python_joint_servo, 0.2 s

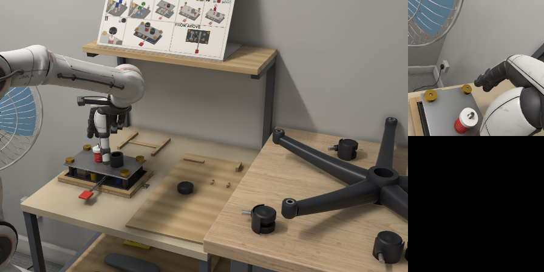R joints 11 4 110 29 69 -99, 566 67 107, -5 16 -99, 66 75 8, 136, tips 21 -16 175, 34 146 178, 9 149 178, -14 57 94, -30 55 85. Torso joints 342. Base. Camera -494 -786 785, 81 39 -44, 43 -90 1
arm.servo_j([0.192, 0.071, 1.919, 0.502, 1.203, -1.731])
arm.gripper.move(0.136)
arm.move_thumb(0.021, -0.016, 0.175)
arm.move_index(0.034, 0.146, 0.178)
arm.move_middle(0.009, 0.149, 0.178)
arm.move_ring(-0.014, 0.057, 0.094)
arm.move_little(-0.030, 0.055, 0.085)
torso.move(0.342)
base.move(0.000, 0.000, 0.000)

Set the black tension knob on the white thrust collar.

arm.servo_j([0.223, 0.064, 1.879, 0.462, 1.267, -1.743])
arm.gripper.move(0.119)
arm.move_thumb(0.021, -0.002, 0.176)
arm.move_index(0.034, 0.136, 0.178)
arm.move_middle(0.009, 0.137, 0.178)
arm.move_little(-0.030, 0.056, 0.084)
